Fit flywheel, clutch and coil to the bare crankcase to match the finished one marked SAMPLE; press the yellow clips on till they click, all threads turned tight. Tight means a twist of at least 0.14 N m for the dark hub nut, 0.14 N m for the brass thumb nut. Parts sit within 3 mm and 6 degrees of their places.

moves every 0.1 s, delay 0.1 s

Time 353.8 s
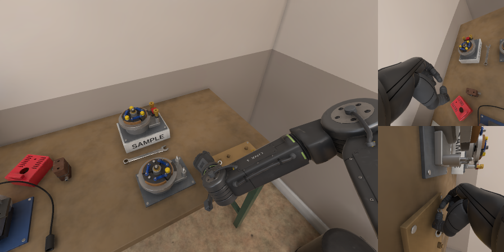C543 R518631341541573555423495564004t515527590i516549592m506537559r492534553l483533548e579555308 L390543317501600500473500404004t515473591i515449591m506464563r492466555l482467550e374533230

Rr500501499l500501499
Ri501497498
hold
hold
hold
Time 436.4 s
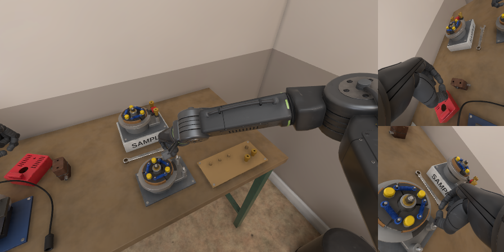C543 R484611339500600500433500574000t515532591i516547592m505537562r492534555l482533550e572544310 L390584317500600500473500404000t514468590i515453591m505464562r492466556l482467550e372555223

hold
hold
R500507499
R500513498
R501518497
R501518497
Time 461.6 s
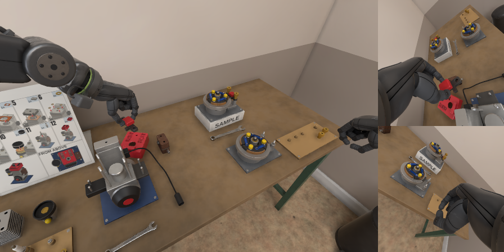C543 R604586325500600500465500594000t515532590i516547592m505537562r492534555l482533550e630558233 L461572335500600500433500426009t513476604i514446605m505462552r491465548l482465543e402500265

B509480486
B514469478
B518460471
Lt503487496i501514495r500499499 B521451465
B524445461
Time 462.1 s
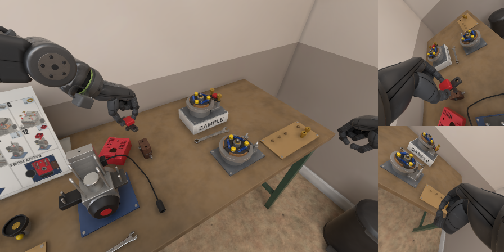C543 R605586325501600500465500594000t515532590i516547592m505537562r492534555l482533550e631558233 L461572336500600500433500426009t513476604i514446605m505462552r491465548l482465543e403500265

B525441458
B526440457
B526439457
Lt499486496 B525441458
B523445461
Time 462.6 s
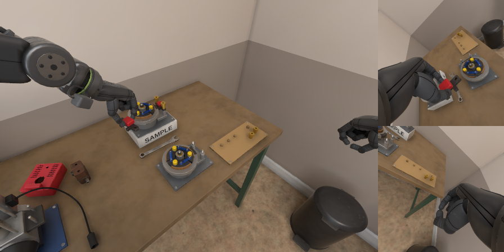C543 R604586325500600500465500594000t515532590i516547592m505537562r492534555l482533550e630558233 L461572335500600500433500426009t516476604i513447605m505462552r492464547l482465543e402500264

B521452465
B518459470
L496499498 B514468477
B510479485
B505490492
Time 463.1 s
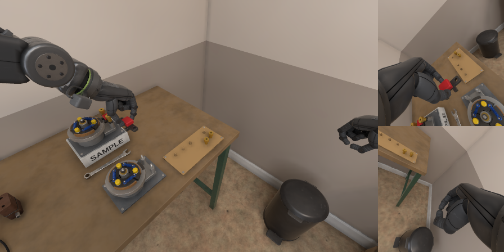C543 R604586324500600500465500594000t515532590i516547592m505537562r492534555l482533550e628559232 L460572335500600500433499426009t514476604i513447605m505462552r492464547l482465543e400500264

hold
hold
hold
hold
hold
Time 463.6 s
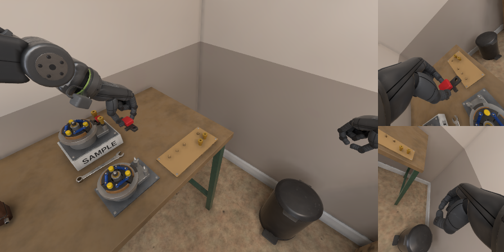C543 R604585325501600500465500594000t515532590i516547592m505537562r492534555l482533550e630559233 L461572336500600500433500426009t514476604i513447605m505462552r492464547l482465543e402500265

hold
hold
L498507498t499486496e498505504
L498517499e496509508
L498528499e494514513
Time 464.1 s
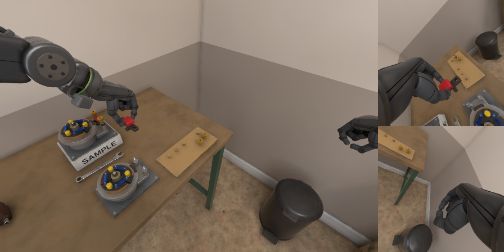C543 R604586325500600500465500594000t515532590i516547592m505537562r492534555l482533550e630559233 L461573336500600500433500426009t514476604i513447605m505462552r492464547l482465543e401501266

L497535499e493517515
L497542498e494520518
L497548498e497521521
L497551498501499500500e500521523
L497551498e501522523
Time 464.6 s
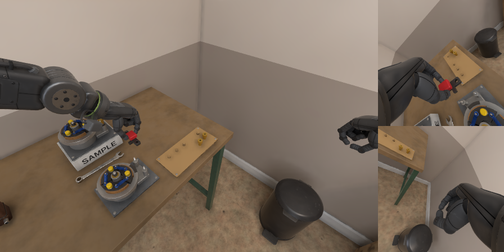C543 R604586325500600500465500594000t515532590i516547592m505537562r492534555l482533550e630558233 L460590336500600500433500426009t512476604i513447605m505462552r492464547l482465543e400509273

L497546498e499524521
L498540498e493529517
L498532498e488532512
L498525498e489529508
L498515499e492519504
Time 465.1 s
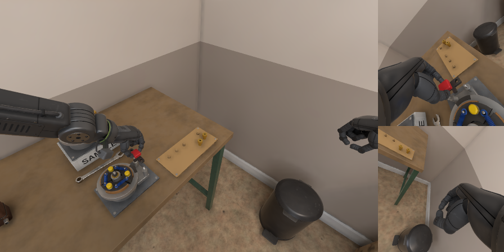C543 R604586325500600500465500594000t515532590i516547592m505537562r492534555l482533550e629559233 L459607335500600500433500426009t512476604i513447605m505462552r492464547l482465543e398518279

L498507499
hold
hold
hold
L500500499500500499500
L501500498499500498500
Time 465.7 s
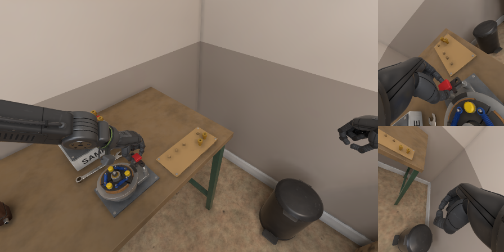C543 R604586325500600500465500594000t515532590i516547592m505537562r492534555l482533550e630559233 L459611335500600500433500425009t512476604i513447605m505462552r492464547l482465543e396523280

L501500498498500498500
L502500498498500498500
L501501498
L501503499
L500505499
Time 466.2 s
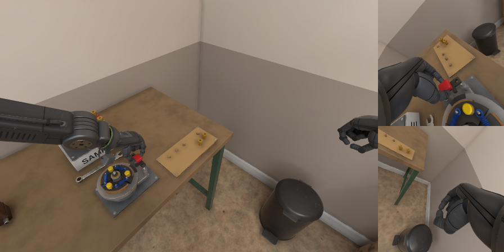C543 R604586325500600500465500594000t515532590i516547592m505537562r492534555l482533550e630558233 L459611335502600498433500425009t512476604i513447605m505462552r492464547l482465543e396523281

L499506499
L499506499
L499506499
L500507498
L500507498
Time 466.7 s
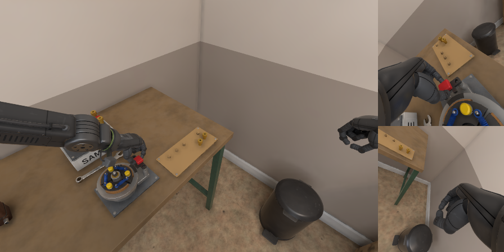C543 R604586325500600500465500594000t515532590i516547592m505537562r492534555l482533550e630558233 L459614335502600498433500425009t512476604i513447605m505462552r492464547l482465543e396525282

L499506499
L499505499
L499504499
L500503499t502486496
hold
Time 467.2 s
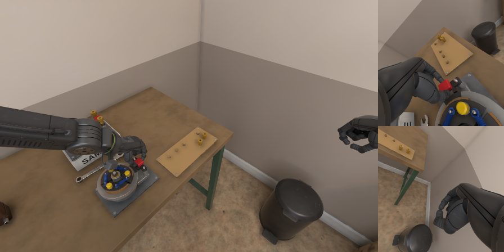C543 R604586325500600500465500594000t515532590i516547592m505537562r492534555l482533550e630558233 L459616335502600498433500425009t512476604i513447605m505462552r492464547l482465543e395528282

hold
hold
L499500498t501490497i501510497
Lt500496499i500503499
Lt500501500i500499500
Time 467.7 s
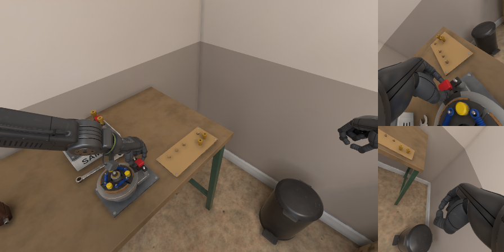C543 R604586325500600500465500594000t515532590i516547592m505537562r492534555l482533550e630558233 L459617335502600498433500425009t513476604i513446605m505462552r492464547l482465543e395528282

Lt500502500i500499500
Lt500503500i500499500
Lt500504501i500499500
Lt500505501i500498500
L499500499t500506501
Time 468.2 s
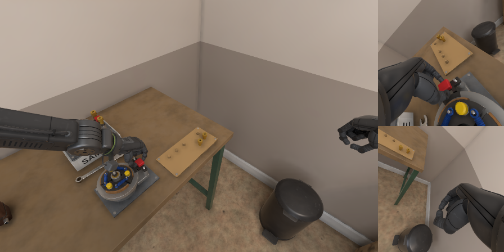C543 R604586325500600500465500594000t515532590i516547592m505537562r492534555l482533550e629558233 L459617335502600498433500425011t512476604i512443605m505462552r492464547l482465543e395528282

Li500499500
Lt500507501
R499499499 Lt500508501
L499496499
L499490498t500509501
L499483498
L499476499t500505500m500500501r500500501l500500501
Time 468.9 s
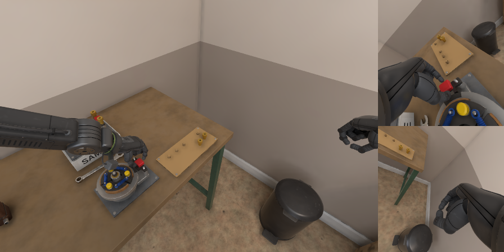C543 R604586325500600500465500594000t515532590i516547592m505537562r492534555l482533550e629558233 L459616335502600498433500425016t513480604i512442605m505462552r492464547l482465543e395527282

L500474499t500498500i500499500m500501505r500500503e504480492
L500475499t500496500m500502506r500501503l500502504e499488491
L500483499t500496500m500501506r500502505l500501503e496496493
Lm500501503r500501503
Lm500500502r500500503l500500501
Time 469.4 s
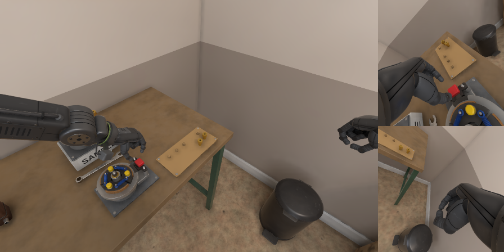C543 R604586325500600500465500594000t515532590i516547592m505537562r492534555l482533550e630558233 L459606335502600498433500425016t513481605i512441605m505464559r492466551l482467547e395520278

Lm500500502r500500503l500500501
Lr500500502
Lm500500502r500500502l501500501
Li500499500
Lt500507501i500491501
Lt500517501i500481501l500500501
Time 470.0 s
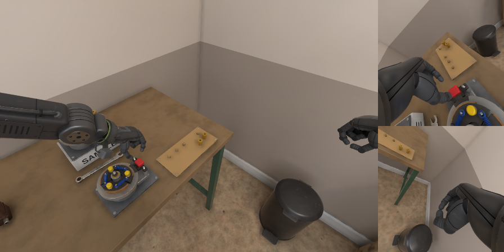C543 R604586325500600500465500594000t515532590i516547592m505537562r492534555l482533550e630558233 L459606335502600498433500425016t513481605i513440606m505464562r492466555l482467548e395520278

Lt500525499i500476499m500499501
Lt500523498i500480497l500500501
Ll500500501
hold
hold
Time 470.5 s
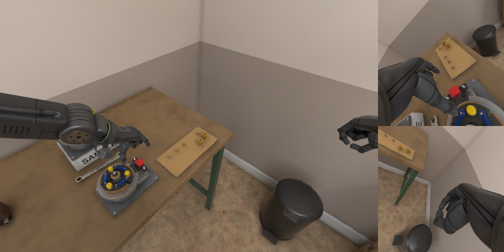C543 R604586325500600500465500594000t515532590i516547592m505537562r492534555l482533550e630558233 L459606335502600498433500425059t512509604i512412604m505463563r492466555l482467549e395520278

hold
hold
L499491499
L499482499
L500475498
L500475498
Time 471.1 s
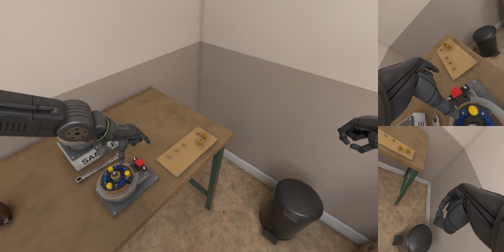C543 R604586325500600500465500594000t515532590i516547592m505537562r492534555l482533550e630558233 L459601335502600498433500425060t513510603i512411604m505463563r492466555l482467550e395518276

L500482498
hold
hold
hold
hold
hold
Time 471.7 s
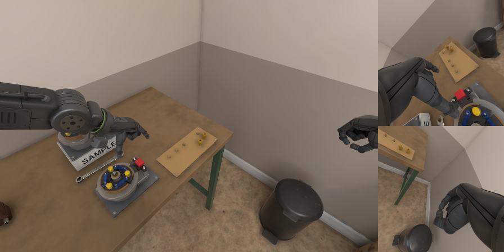C543 R604586325500600500465500594000t515532590i516547592m505537562r492534555l482533550e630558233 L460597335502600498433500425060t513510603i512411604m505463563r492466555l482467550e394517274

L498499500
L494497501500499499500
L486494503501497500500
L476490504502495500500
L465487505503494500500e482504477
L455483505504492499500e477507470
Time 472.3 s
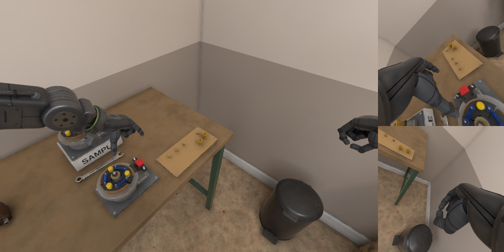C543 R604586325500600500465500594000t515532590i516547592m505537562r492534555l482533550e629558233 L453594336503600500437502422060t513510603i512411604m505463563r492466555l482467550e390518270

L447481504504491498500e474511464
L442480501504490496500e471518458
L440482496504491494500e470526453
L442486491504492491500e470536451
L448490487504494488500e472546450
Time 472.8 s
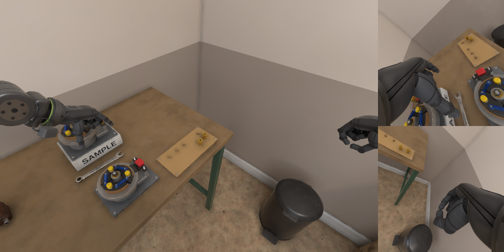C543 R604586325500600500465500594000t515532590i516547592m505537562r492534555l482533550e630558233 L430587337509599507448511415060t513510603i512411604m505463563r492466555l482467550e378527252

L457495484504497484500e477558455
L471500483505502480500e483569460
L488504485507507476500e491581470
L505507490510512473500e500588484
L522511498512516470500e511594500
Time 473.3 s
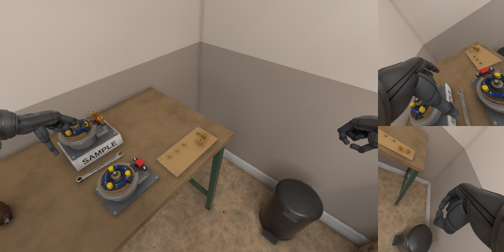C543 R604586325500600500465500594000t515532590i516547592m505537562r492534555l482533550e630558233 L419586332534593514452530417060t513510603i512411604m505463563r492466555l482467550e371549237

L538516510512517469500e522592520
L553522523509517470500e532584541
L567527534504517474500e539568558
L581528540499518481500e544549570
L498502501500500499500 B500500500
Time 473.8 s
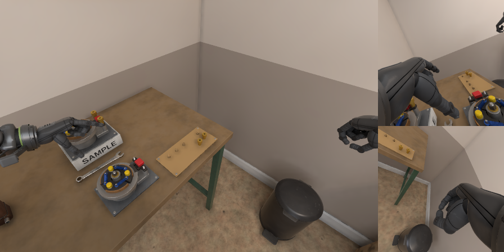C543 R604586325500600500465500594000t515532590i516547592m505537562r492534555l482533550e629558233 L430590335563576515452554430060t513510603i512411604m505463563r492466555l482467550e376580241

hold
L501500499
hold
hold
hold
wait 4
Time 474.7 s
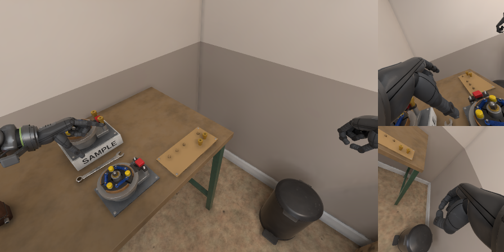C543 R604586325500600500465500594000t515532590i516547592m505537562r492534555l482533550e630558233 L430591335564575515453554430060t513510603i512411604m505463563r492466555l482467550e377581241

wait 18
R499498499
R499495499e500495501 L500495499e500494501
R499487499e500488501 L500488499e500487501
R500479499e500479500 L499479499e500478501
R500471499e500473501 L499471498e500473501
R500465499e500470502 L500465498e499469501
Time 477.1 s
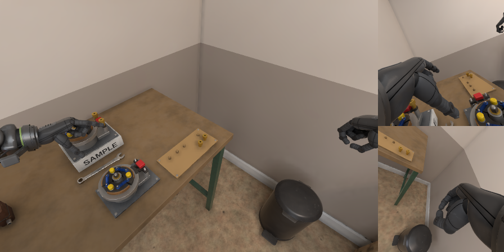C543 R604585325500600500465500594000t515532590i516547592m505537562r492534555l482533550e630557233 L430591335564575515453554430060t513510603i512411604m505463563r492466555l482467550e377579241

R500467499e500470502 L500467499e499470501
R500469499e500472501 L500469499e500472502
R500473499e500472500 L500472499e500473501
R500473499e500473500 L500473499e500474501
R500475499e500474500 L500475499e500475501
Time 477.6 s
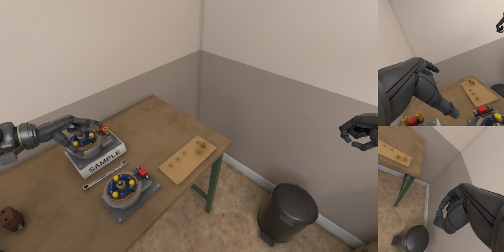C543 R604584325500600500465500594000t515532590i516547592m505537562r492534555l482533550e630558234 L430589335564575515453554430060t513510603i512411604m505463563r492466555l482467550e377580241

R500477499e500476500 L500478499e501477501
R500483499e500478499 L500483499e502480500
Le501487500
hold
hold
